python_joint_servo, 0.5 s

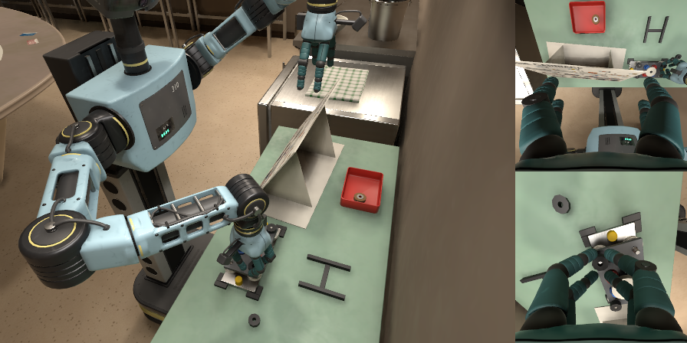R joints 94 59 -98 111 90 -85 -113, 447 -240 76, -1 0 -100, -96 27 1, 8, tips 19 -12 131, 19 12 131, -19 12 131, -19 -12 131. L joints 127 13 -91 56 -63 115 -42, 491 88 402, 0 0 -100, 0 -100 0, 112, tips 19 66 131, 19 -66 131, -19 -66 131, -19 66 131. Torso joints 651. Base. Camera 640 -609 729, -30 68 -67, 93 37 -5
right.servo_j([1.634, 1.035, -1.712, 1.934, 1.572, -1.483, -1.973])
right.gripper.move(0.008)
right.move_thumb(0.019, -0.012, 0.131)
right.move_index(0.019, 0.012, 0.131)
right.move_middle(-0.019, 0.012, 0.131)
right.move_ring(-0.019, -0.012, 0.131)
left.servo_j([2.209, 0.235, -1.588, 0.974, -1.102, 2.014, -0.730])
left.gripper.move(0.112)
left.move_thumb(0.019, 0.066, 0.131)
left.move_index(0.019, -0.066, 0.131)
left.move_middle(-0.019, -0.066, 0.131)
left.move_ring(-0.019, 0.066, 0.131)
torso.move(0.651)
base.move(0.000, 0.000, 0.000)

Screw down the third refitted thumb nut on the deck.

right.servo_j([1.624, 1.030, -1.743, 1.933, 1.550, -1.447, -2.965])
right.move_thumb(0.019, -0.013, 0.131)
left.servo_j([2.208, 0.236, -1.588, 0.977, -1.102, 2.013, -0.729])
